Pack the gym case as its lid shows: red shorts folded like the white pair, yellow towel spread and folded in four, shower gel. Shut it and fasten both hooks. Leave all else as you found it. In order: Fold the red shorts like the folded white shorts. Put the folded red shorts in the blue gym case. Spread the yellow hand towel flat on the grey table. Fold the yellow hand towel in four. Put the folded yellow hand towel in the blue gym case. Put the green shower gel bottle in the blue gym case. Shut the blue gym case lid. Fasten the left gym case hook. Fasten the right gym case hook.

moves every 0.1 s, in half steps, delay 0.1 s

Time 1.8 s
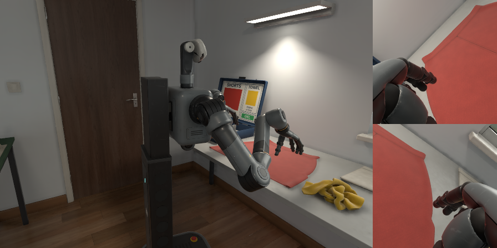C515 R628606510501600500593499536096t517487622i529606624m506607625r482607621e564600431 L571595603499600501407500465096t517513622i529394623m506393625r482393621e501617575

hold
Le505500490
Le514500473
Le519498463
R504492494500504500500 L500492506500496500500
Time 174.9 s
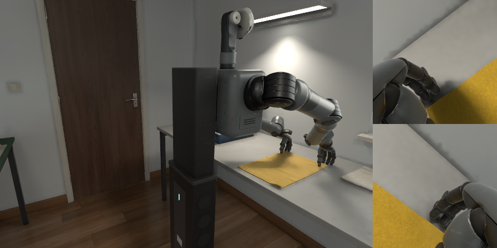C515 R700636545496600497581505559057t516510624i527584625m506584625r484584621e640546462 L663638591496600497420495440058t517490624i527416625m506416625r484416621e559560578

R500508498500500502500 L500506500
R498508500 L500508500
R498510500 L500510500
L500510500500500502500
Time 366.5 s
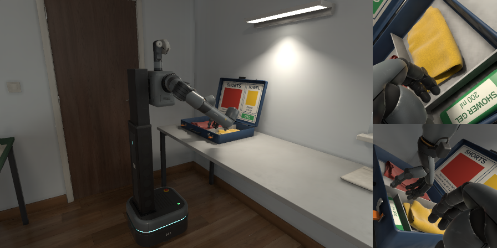C515 R568602613503590544506456590040t517519623i526575625m506575624r485575621e495534541 L550617664469595501423475441054t516488624i527418624m506418625r484418621e495546723

L500488500e500488498
R500502500e504492502 L500484500e500482498
Re504492502 L500482500e500480500
Re504490502 L500478500e500476500
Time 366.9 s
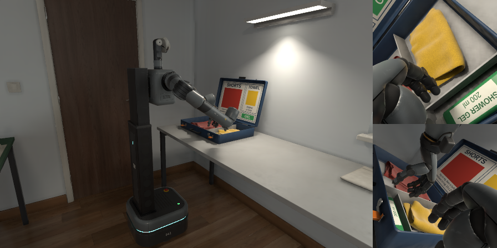C515 R568602613503590544506456590040t517519623i526575625m506575624r485575621e496532541 L550614664469595501423475441054t516488624i527418624m506418625r484418621e495544723

Re504488502 L500472500e500472500
R498500500e506486504 L500468500e500468500
Re506486504 L500466500e500466500
Re506486504 L498464500e500464500
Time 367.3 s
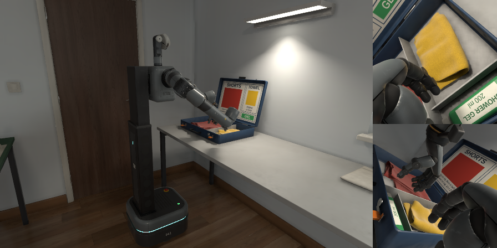C515 R568602613503590544506456590040t517519623i526575625m506575624r485575621e497530542 L550608664469595501423475441054t516488624i527418624m506418625r484418621e495538723

Re505486506 L498462500e500462500
Re505484506 L500460502e500460500
Re505486506 L500458502e500460500
Re503488508 L500456500e500460500
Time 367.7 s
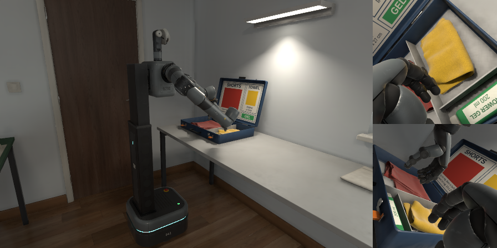C515 R568602614503590544506456590040t517519623i526575625m506575624r485575621e499526543 L550598664469595501423475441054t516488624i527418624m506418625r484418621e495527723

R500500498e503486508 L500456500e500458498
Re505486510 L500456500e500456498
Re503486510 L500456500e500454500
Re503486510 L500456500e500456500
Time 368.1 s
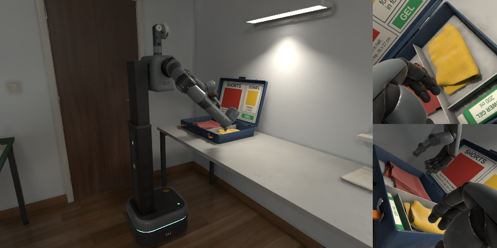C515 R568602613503590544506456590040t517519623i526575625m506575624r485575621e499524545 L550589664469595501423475441054t516488624i527418624m506418625r484418621e495520723

Re503486510 L500456500e500460500
Re503486510 L500458500e500460500
R498498500e503488512 L500460502e500462500
Re503486514 L498462502e500462500
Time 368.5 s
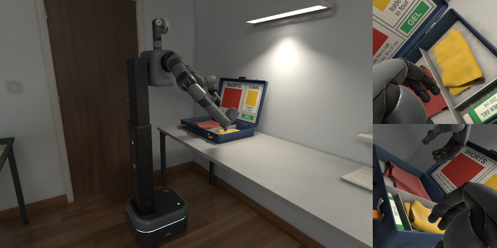C515 R568602614503590544506456590040t517519623i526575625m506575624r485575621e501521548 L550579664469595501423475441054t516488624i527418624m506418625r484418621e496509723

Re503486514 L498466500e500460498
Re505488514 L500470500e500462496
Re503488514 L500472500e500468498
Re503490510 L500474500e500474500
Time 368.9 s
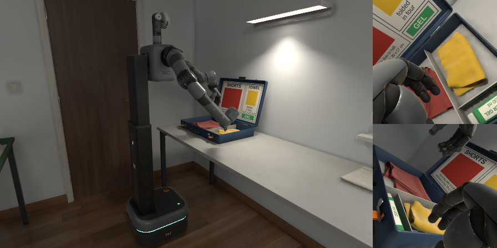C515 R568602614503590544506456590040t517519623i526575625m506575624r485575621e502518552 L550572664469595501423475441054t516488624i527418624m506418625r484418621e495501723

R500498498e501492508 L500478500e500480500
Re501492506 L500482500e500484500
L500486500e500486500
L498490500
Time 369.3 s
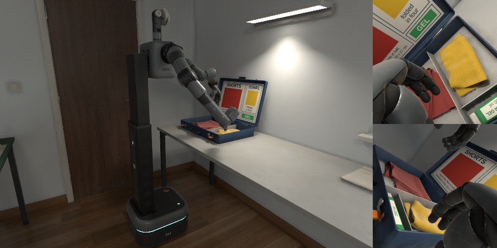C515 R568602613503590544506456590040t517519623i526575625m506575624r485575621e502517553 L550568664469595501423475441054t516488624i527418624m506418625r484418621e495498723

hold
hold
hold
L510478527505502490500t500499500i500501500m500501500r500501500
L520458554508506481500
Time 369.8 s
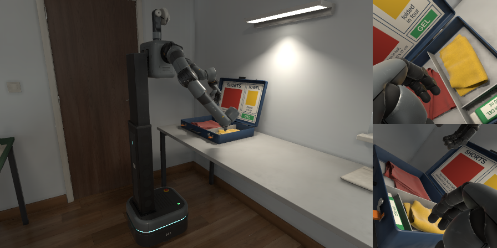C515 R568602613503590544506456590040t517519623i526575625m506575624r485575621e502517553 L550567664469595501423475441054t516488624i527418624m506418625r484418621e496497723

L521450564508506479500
L521450566508506479500r500501500
L521450564508506479500i500501500
L521452562508506477500r500501500e481466555
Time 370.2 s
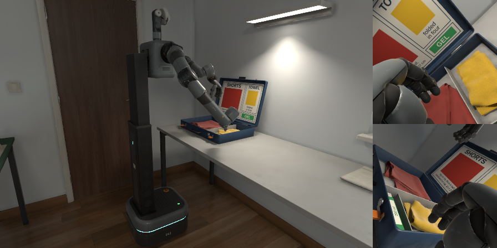C515 R568602613503590544506456590040t517519623i526575625m506575624r485575621e502517553 L555558677484598508418491444052t517488624i527419624m506419625r484419621e494491735

L523452562506506476500t500499500m500501500e480464552
L523454562506508478500t500498500i500502500m500502500r500502500
L525458566508508479500t500495500i500503500
L527460566508508479500t500498500i500502500m500502500r500502500
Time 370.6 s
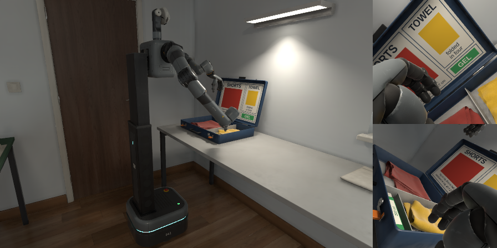C515 R568602613503590544506456590040t517519623i526575625m506575624r485575621e502516554 L561547690502599513415508448051t517487624i527420624m506420625r484420621e489484746

L529462567506508480500t500495500i500502500m500502500
L531462567506508480500t501490499i500506500m500504499r500502500e466476543
L530462569506508478500t500498500i500501500m500501500e466478541
L529460567504510478500t500494499i500504499m500503499r500502500e462480541
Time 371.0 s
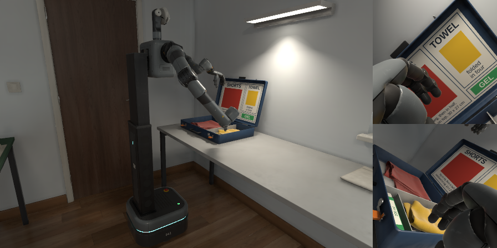C515 R568602613503590544506456590040t517519623i526575625m506575624r485575621e502516554 L568539705518597518414524454042t517481623i526423624m506422625r485422621e483479756

L529462567504510478500t500504500i500499500m500500501e463486539
L530462571504510478500t500502500m500501500r500502500e463488537
L528464571504510478500i500499501e461496535
L527464564504508480500m500501500e465494529
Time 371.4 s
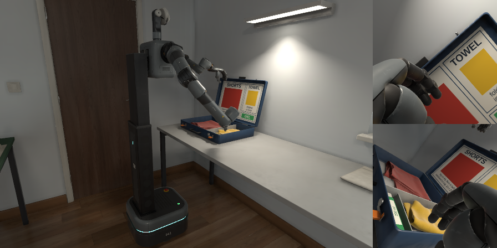C515 R568602613503590544506456590040t517519623i526575625m506575624r485575621e502516554 L576529722537591519417541463040t517481623i526425624m506424625r485424621e472475766

L517480538501506488500
L507492513
L500498500500500498500
hold
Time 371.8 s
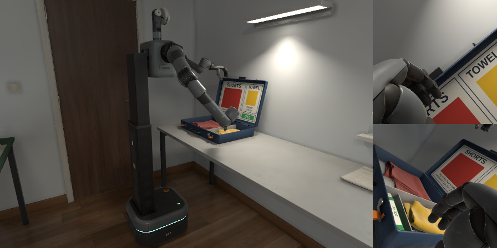C515 R568602614503590544506456590040t517519623i526575625m506575624r485575621e502516554 L579525729544588518419548466040t517481623i526425625m506425625r485424621e469475769

hold
L527490516i500501500r500501500
L551482532500500498500
L561480537500500496500t500496500i500503500m500502500e519494488
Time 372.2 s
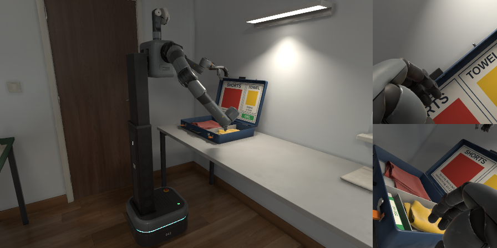C515 R568602613503590544506456590040t517519623i526575625m506575624r485575621e502516554 L581524730544588519419548466040t517481623i526425625m506425625r485425621e470475768

L561480537502498496500t500499500i500501500r500501500e524492480
L559478535502498496500t500496500i500503500e524492482
L559478535500500496500t500501500i500501500r500501500
L559476537500500496500i500500499
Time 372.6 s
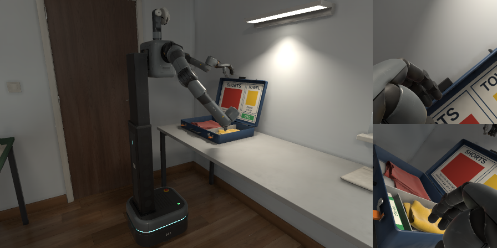C515 R568602613503590544506456590040t517519623i526575625m506575624r485575621e502517554 L596520740546586520420550466035t517478623i526428625m506427625r485426621e476474763

L553478535500500496500t500501500i500499500
L532488523
L511496509
hold
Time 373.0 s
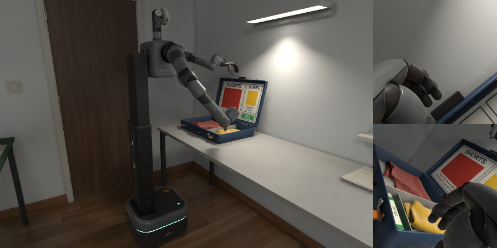C515 R568602613503590544506456590040t517519623i526575625m506575624r485575621e502517554 L606516745548586520421552466036t517479623i526427625m506427625r485426621e479474760

hold
hold
hold
hold
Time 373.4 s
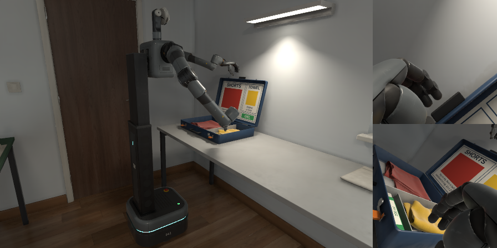C515 R568602613503590544506456590040t517519623i526575625m506575624r485575621e502517554 L606516745548585520421552467036t517479623i526427625m506427625r485426621e479474760

hold
hold
hold
L502500502t500501500i500499500m500499500r500499500
L506502504500498500500
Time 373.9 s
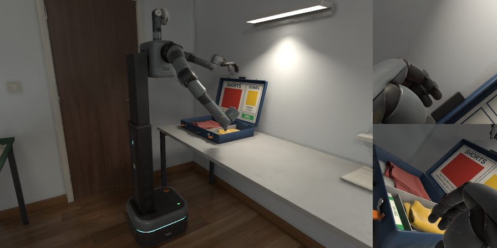C515 R568602613503590544506456590040t517519623i526575625m506575624r485575621e502517554 L606516746548585520421552466036t517479623i526427625m506427625r485426621e479474760

L510504503
L510502503500498500500
L510502503500496502500
L510502503
